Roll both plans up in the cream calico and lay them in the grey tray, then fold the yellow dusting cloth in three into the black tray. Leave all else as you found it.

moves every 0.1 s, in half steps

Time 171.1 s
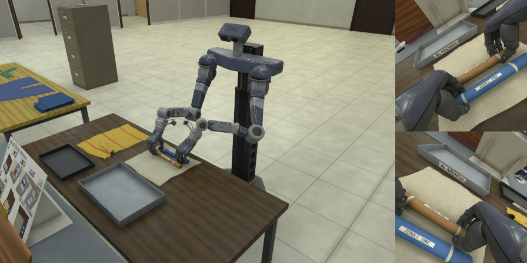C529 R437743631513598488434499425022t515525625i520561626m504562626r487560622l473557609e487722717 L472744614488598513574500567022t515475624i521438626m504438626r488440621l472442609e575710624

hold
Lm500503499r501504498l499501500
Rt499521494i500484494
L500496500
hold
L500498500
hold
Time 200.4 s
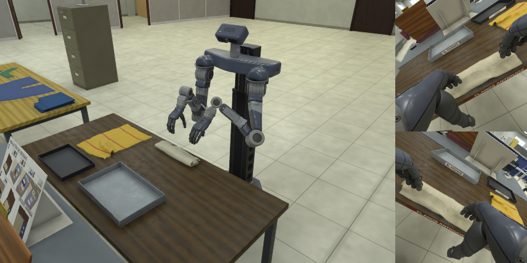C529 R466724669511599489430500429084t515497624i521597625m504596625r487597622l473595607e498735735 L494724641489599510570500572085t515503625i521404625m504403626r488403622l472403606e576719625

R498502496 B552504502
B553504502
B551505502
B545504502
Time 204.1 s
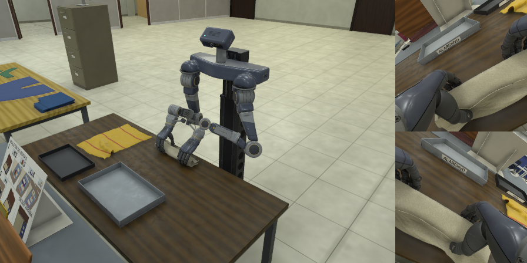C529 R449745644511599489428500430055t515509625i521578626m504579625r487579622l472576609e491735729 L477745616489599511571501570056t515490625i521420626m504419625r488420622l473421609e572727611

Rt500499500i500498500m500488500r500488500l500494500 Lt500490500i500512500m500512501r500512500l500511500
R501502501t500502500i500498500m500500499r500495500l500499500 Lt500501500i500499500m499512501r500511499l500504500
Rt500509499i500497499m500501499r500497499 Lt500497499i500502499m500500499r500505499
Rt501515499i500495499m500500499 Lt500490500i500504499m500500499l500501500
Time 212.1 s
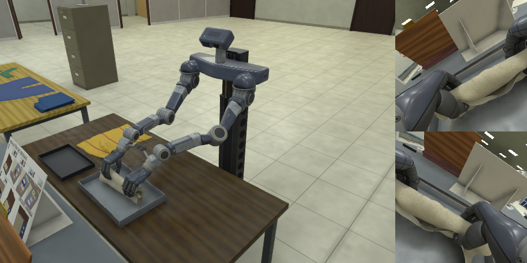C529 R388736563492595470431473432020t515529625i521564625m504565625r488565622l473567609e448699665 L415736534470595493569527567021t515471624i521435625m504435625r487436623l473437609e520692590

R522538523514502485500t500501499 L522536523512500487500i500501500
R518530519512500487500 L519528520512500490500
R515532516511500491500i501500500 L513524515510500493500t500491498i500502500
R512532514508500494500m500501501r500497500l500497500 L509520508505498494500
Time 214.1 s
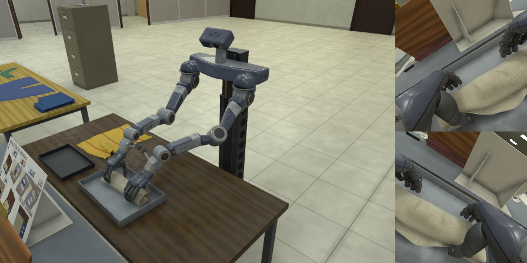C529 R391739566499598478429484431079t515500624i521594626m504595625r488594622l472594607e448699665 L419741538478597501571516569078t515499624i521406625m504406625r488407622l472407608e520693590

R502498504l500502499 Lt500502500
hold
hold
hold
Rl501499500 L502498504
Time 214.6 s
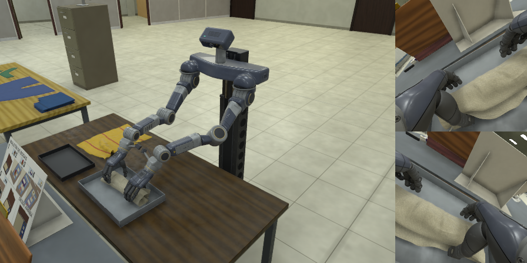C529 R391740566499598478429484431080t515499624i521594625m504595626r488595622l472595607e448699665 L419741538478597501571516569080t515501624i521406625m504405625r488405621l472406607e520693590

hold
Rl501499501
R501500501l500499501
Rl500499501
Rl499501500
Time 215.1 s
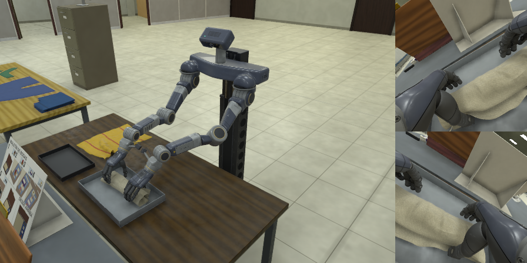C529 R391740566499598478429484431080t515499624i521594625m504595626r488595622l473594607e448699664 L419741538478597501571516569080t515501624i521406625m504405625r488405621l472406607e520693590

L503500503
R502496504 L503496503
R502484504 L502484504
R503468503 L503468503e501484490
R503454503 L503454503
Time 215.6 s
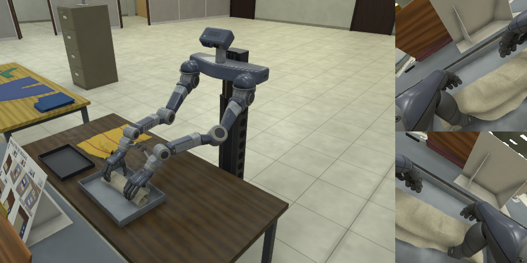C529 R391738566499598478429484431080t515499624i521594625m504595626r488595622l472595607e448699664 L419740538478597501571516569080t515501624i521406625m504405625r488405621l472406607e521691589

R503444503 L503444503
R502430504 L503430506
R506422511501500499500 L509420508500500497500
R521434536506498497500 L528432531503500494500
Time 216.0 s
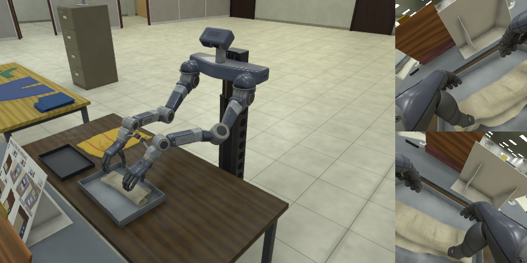C529 R391725566499598478429484431080t515499624i521594625m504595626r488595622l472595607e447696663 L419726538478598500570516569080t515501624i521406625m504405625r488405621l472406607e522687586

R536452561508498497500 L549450553504498493500
R549474580511498494500 L565472568505498488500e553518481
R553488587511498494500 L570484575507498487500e552520485
R553498590514498494500 L571494576507498487500e545524492
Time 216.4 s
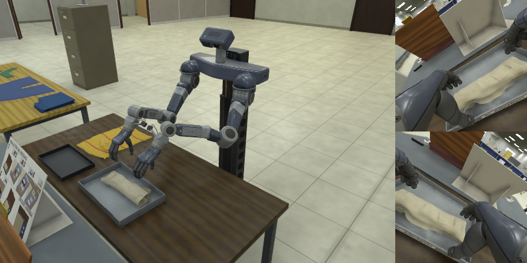C529 R400715580503599484430490430080t515499624i521594625m504595626r488595622l472595607e450706669 L430717549484599503570510570080t515501624i521406625m504405625r488405621l472406607e533691582

R553498590514498494500 L570494578507498487500e541522497
R555496591514498494500 L571494576507498487500e535518497
R556498590514498494500 L571494576508500486500e531518499
R552498586512498492500 L570492575509500487500e527514500
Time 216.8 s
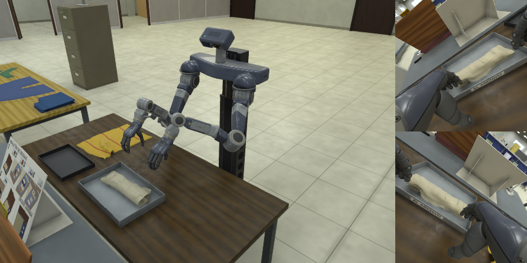C529 R413715602507600494430500428080t515499624i521594625m504595626r488595622l472595607e453715676 L448715567494600507569499572080t515501624i521406625m504405625r488405621l472406607e542696581

R547496579512498492500 L564494570508498488500
R538498562511498494500 L549496553504498490500
R527500544508498497500 L533498538504500493500
R514500523 L516500521
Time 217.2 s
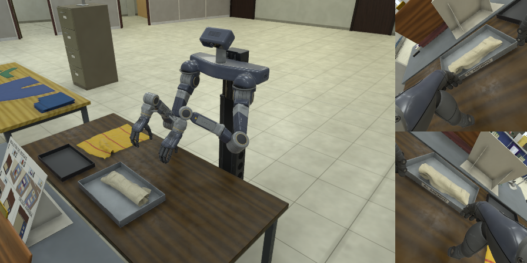C529 R422714615510599501431508428080t515499624i521594625m504595626r488595622l472595607e456719680 L459714579500599510568493573080t515501624i521406625m504405625r488405621l472406607e546698582

L506500508
hold
hold
hold
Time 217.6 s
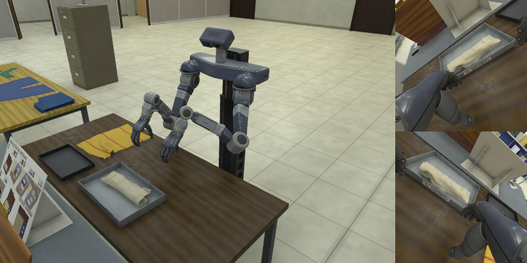C529 R422714616511599502432509428080t515499624i521594625m504595626r488595622l472595607e456719680 L460714580500599511569492572080t515501624i521406625m504405625r488405621l472406607e546699582

hold
L500498503
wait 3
B499498500
B497493500
B494485500
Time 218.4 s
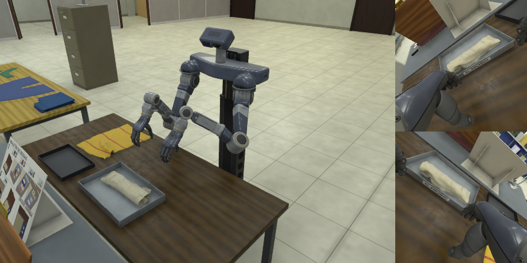C529 R422714616511599502432509428080t515499624i521594625m504595626r488595622l472595607e455719681 L460714580500599511569491572080t515501624i521406625m504405625r488405621l472406607e545699583

L497498506499500499500 B491476500
B488468500
B485461501
B482455501
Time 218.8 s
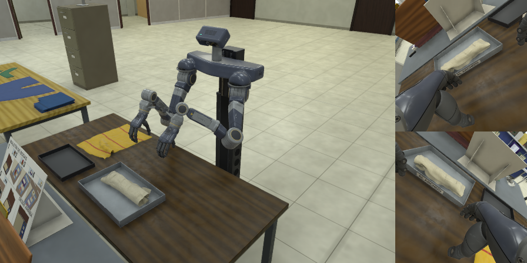C529 R416714630511599502432509428080t515499624i521594625m504595626r488595622l472595607e449719694 L453714594501599511568491572080t515501624i521406625m504405625r488405621l472406607e539698596

B480449501
B478444500
B477441501
L499498504 B476438501
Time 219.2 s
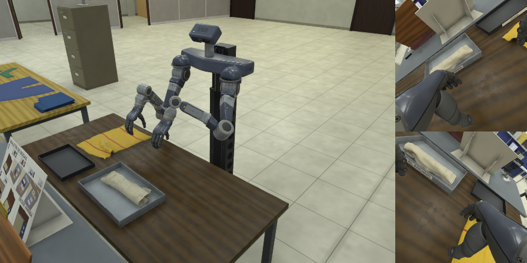C529 R405714653511599502432509427080t515499624i521594625m504595626r488595622l472595607e439719717 L443714617501599511568491573080t515501624i521406625m504405625r488405621l472406607e529698619

B475436501
B474435500
B475435500
B475436501
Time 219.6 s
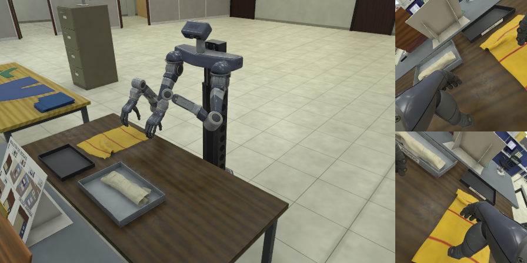C529 R392714680511599502432509427080t515499624i521594625m504595626r488595622l472595607e426719744 L430714644501599511568491573080t515501624i521406625m504405625r488405621l472406607e516698647

B476438501
B477442501
B479447500
B481452500
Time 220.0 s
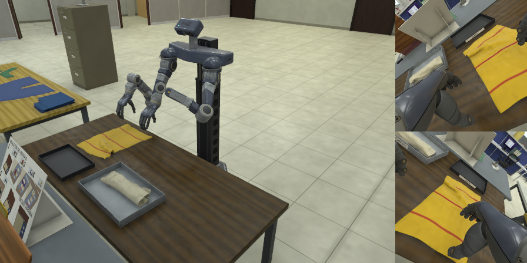C529 R381714705511599501432508427080t515499624i521594625m504595626r488595622l472595607e414719769 L419714669501599511568491573080t515501624i521406625m504405625r488405621l472406607e505698672

B484457501
B486463501
B489471500
B492479500
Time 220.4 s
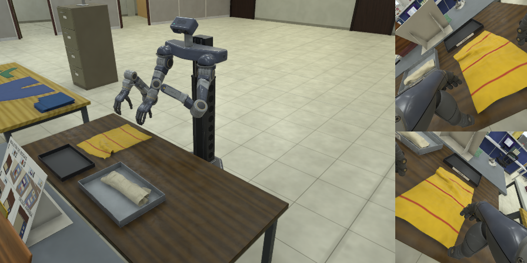C529 R373714721511599501432509427080t515499624i521594625m504595626r488595622l472595607e406719785 L411714685501599511568491573080t515501624i521406625m504405625r488405621l472406607e497698688

B495487500
hold
hold
hold
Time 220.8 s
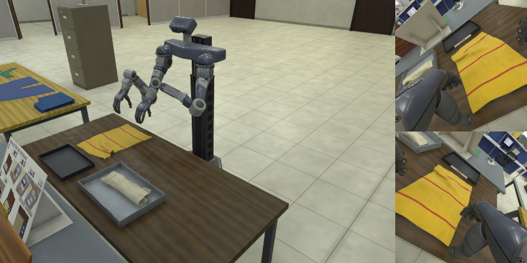C529 R372714724511599502432509427080t515499624i521594625m504595626r488595622l472595607e405719788 L410714688501599511568491573080t515501624i521406625m504405625r488405621l472406607e496698691

hold
hold
hold
hold
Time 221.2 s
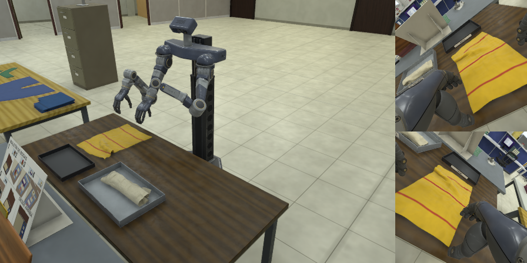C529 R372714724511599502432509427080t515499624i521594625m504595626r488595622l472595607e405719788 L410714688501599511568491573080t515501624i521406625m504405625r488405621l472406607e496698691

hold
hold
R502522504t500509500i500492500m500492500r500492500l500492502 L502522504t500492500i500510500m500509500r500509500l500509502
R503546508500502500500t500513500i500489500m500488500r500488500l500488502 L503546506500502500500t500488500i500513500m500512500r500513500l500512502
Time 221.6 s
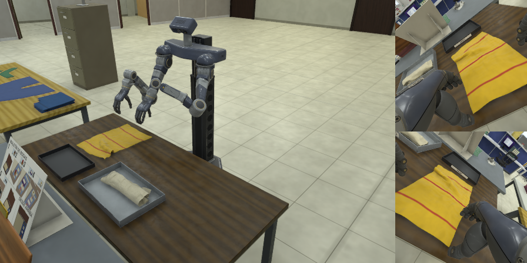C529 R372714724511599502432508427080t515499624i521594625m504594626r488595622l472594607e406720789 L410714688501599511568491573079t515500624i521406625m504406625r488405621l473406608e496699691

R505568510t500512500i500489500m500488500r500488500l500487501 L503568506t500489500i500513500m500512500r500512500l500512501
R506580508500504500500t500511500i500489500m500488500r500488500l500492499 L503582506500502500500t500489500i500511500m500512500r500512500l500507499
R505586510t500504500i500498500m500499500r500494500l500499499 L505586507500504500500t500491500i500505500m500505500r500505500l500501499e528540526
R505582510500502500500t501518498i500491499m500495499r500495500l500499500 L505582507t500497500i500504500m500505500r500505500l500502500e526534524
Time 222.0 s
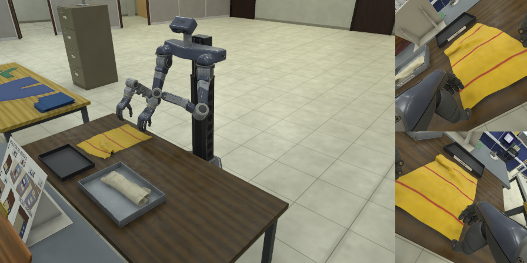C529 R373733726511599502431509429049t515515624i521579626m504579626r488578622l473579609e412727798 L410733689502599511570491571046t515484625i521424625m504423625r488423621l473421609e502708696

R505564507t500503500i500496500m500496500r500497500l500498500 L504564504t500497500m500503500e519528520
R503546506t500501500i500498500m500498500 L503546503t500497500i500502500m500502500e512520516
R503532503t501514497i500491499m500494499 L501530501t501486497i500508499m500504499
R501522501t500498500i500499500m500498500 L500522503t500497499i500502500m500501500
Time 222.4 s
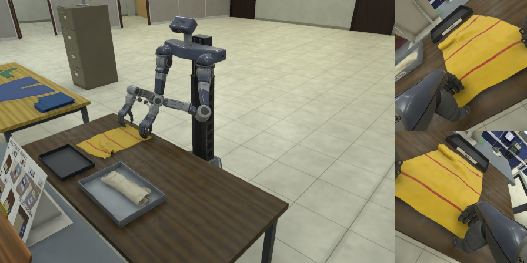C529 R373744726511599502430509429036t516524624i521573625m504575625r488575622l473577609e416731804 L411744689501599511570491571037t515478624i521428625m504426625r488425621l473423610e505713700

R501510501i500501500 Lt500502500i500498500
L501504501m500498501
Rm499502501
Rm499502501 Lm500497502
Rm499503501
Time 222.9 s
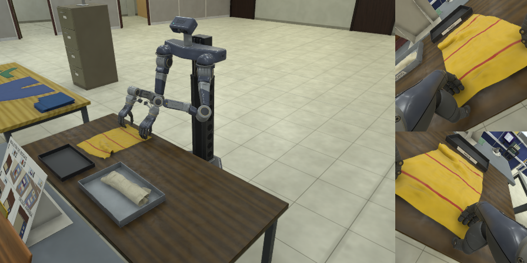C529 R373745726511599501430508429039t515519624i521574625m504573625r488575622l473577609e417731804 L411745689501599511570492571038t515480624i521427625m504428624r488425621l473423610e505713701

Re488500508 Li501499501
R500504503e477498514 Lm499496502
Re471496517
Rm500503502e471496517 Li500499500m499495502
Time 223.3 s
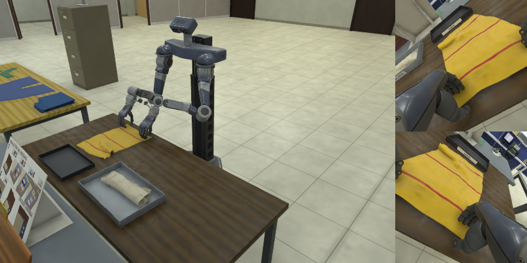C529 R374745726510599501430508429039t515519624i521574625m504573624r488575622l473577609e413731807 L411745689501599510570492571038t515480624i521426626m504427625r488425621l473423610e505713701

Rm500504502e470496515
Ri501501500e468494517 Lm500494502
R500504503501502499500i500501500e467492518 L501506501
R502504504e470492518 L503506503
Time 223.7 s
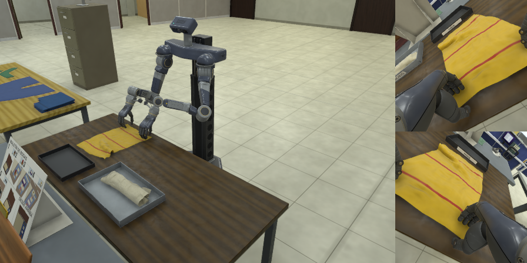C529 R374745726510599501430508429040t515519624i521575625m504573625r488575622l473577609e406729810 L411745689501599510570492571039t515480624i521426625m504427625r488425621l473423610e505713701

R511504515500500500500m500505502e488502522 L513506515500500500500m500493502
R522504526499498501500 L527506527499500501500
R534506537497498500500 L537506540499498501500
R537506542496498502500m500500501 L541508544497498503500
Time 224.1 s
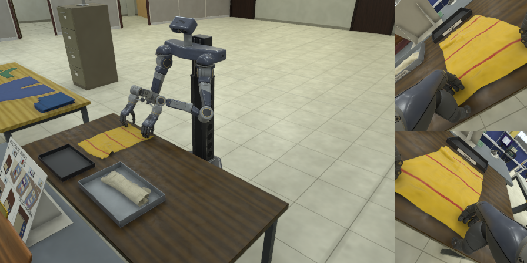C529 R377745730508600499430505428042t515519624i521575625m504578626r488575622l473577609e408731816 L415745694498600508570495572042t515480624i521425626m504420626r488425621l473423610e509717704

R531510534491500510500m500499500 L534512537492498509500m500502501e543530539
R522512523484500518500m500497500 L524514524484498515500m499503501e550532549
R518514519478500521500 L518516519478500521500m499505501e554536563
R515514516476500524500m500496500 L516516518477500522500m499506500e557534571
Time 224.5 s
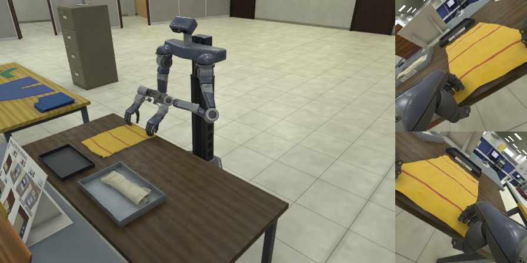C529 R382746735496599486431487429042t515519624i521575625m504578626r488575622l473577609e425736826 L420746698486599495569513571043t515480624i521425626m504419627r488425621l473423610e520724715

R515514516476500524500m500496500 L515516516477500522500m500508500e558526570
R512514516476500524500m500495500 L515516514476500524500m500508499e558514558
R511514515474500525500 L513514515476498524500m500508499e557500539
R510514512474500525500m500495499 L512514514476498524500m500507498e552490523
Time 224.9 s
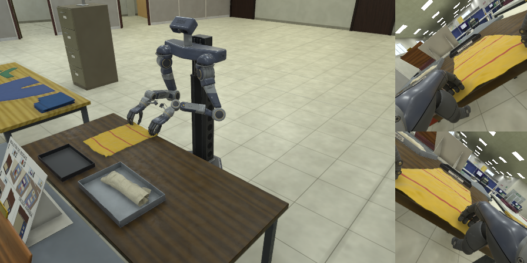C529 R384748737478592468436461433041t515519624i521575625m504576626r488575622l473577609e448734836 L422748701468592477564539567041t515480624i521425626m503424626r488425621l473423610e532727727

R509514514474502525500 L513514512476500524500m501506498e547486514
R509514514474500525500m499496499 L513516512476500524500e538486503
R508514512474500525500 L512516514476500524500e528482488
R508514512474500522500 L512516514476500524500e516482477
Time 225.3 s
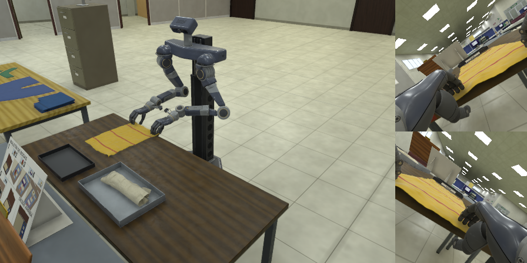C529 R385750739462578451446438443040t515519624i521575625m504574626r488575622l473577609e464728841 L423750702453578460554562557039t515480624i521425626m504426625r488425621l473423610e540724727

R507508510477500519500 L509510511478502521500e504484472
R505502507482500516500 L503502506482502516500e498492479
R497488500489502512500m501498499 L497488497489500512500
R493478496493502507500m501501500 L491476492493500507500m499501500
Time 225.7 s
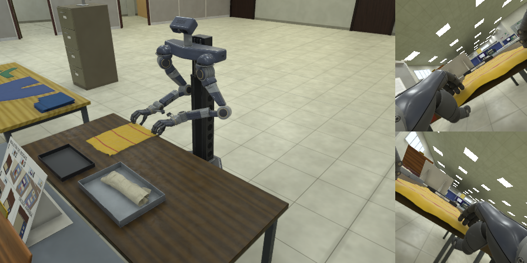C529 R386749739453566441454425452039t515519624i521575625m504572625r488575622l473577609e471725839 L424750703443566451546575547038t515480624i521425626m505429625r488425621l473423610e541722723

R497482497496500504500m500502500 L493480493m499497501
R497492500m500503500 L499492499499500501500
Lm500497500
Rm500501500
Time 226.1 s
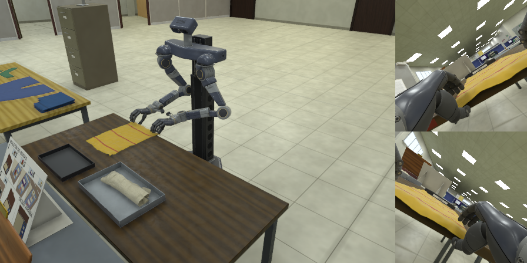C529 R385747738452564440456423454040t515519624i521575625m504574625r488575622l473577609e471725839 L423747702442564450545577546039t515480624i521425626m504427625r488425621l473423610e540722723

hold
Rt500503500i500497500m500497500r500496500l500496500 Lt500497500i500504500m500503500r500503500l500501500
Rt500504500i500496500m500496500r500495500l500495500 Lt500496500i500506500m500505500r500505500l500503500
R500498503t500504500i500496500m500496500r500495500l500495500 L500498500
R499496501t500504500i500496500m500496500r500495500l500495500 L500496500t500497500i500506500m500505500r500505500l500503500
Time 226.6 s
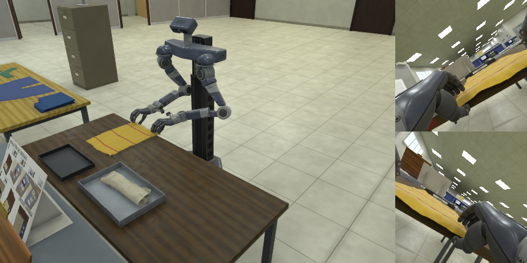C529 R385747738452564440456423454034t515522624i521571625m504571625r488570622l473573609e471725839 L423747702442564450545577546032t515477624i521431626m504430625r488429621l473425610e540722723

R500496500t500503500i500496500m500496500r500495500l500495500 Lt500497500i500506500m500504500r500505500l500504500
Rt500503500i500496500m500496500r500495500l500495500 L500496503t500497500i500506500m500505500r500505500
Rt500503500i500496500m500496500r500495500l500495500 Lt500497500i500506500m500505500r500505500l500504500
Rt500504500i500496500m500496500r500495500l500495500 Lt500497500i500506500m500505500r500505500l500504500
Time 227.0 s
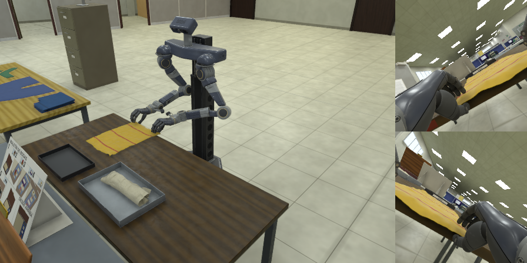C529 R385747738452564440456423453025t515526624i521566625m504566625r488564622l473566609e471725839 L423747702442564450545577546022t515474624i521438626m504436625r488435621l473429610e540722723

Ri500496500m500496500r500495500l500495500 Lt500496500i500506500m500505500r500505500l500504500
Rt500504500i500496500m500496500r500495500l500495500 Li500506499m500505500r500505500l500505500
Rt499504500i500496500m500496500r500495500l500495500 Lt499496500i500506499m500505500r500505500l500505500
Rt499504500i500496500m500496500r500495500l500495500 Lt499496500i500505500m500505500r500505500l500506500
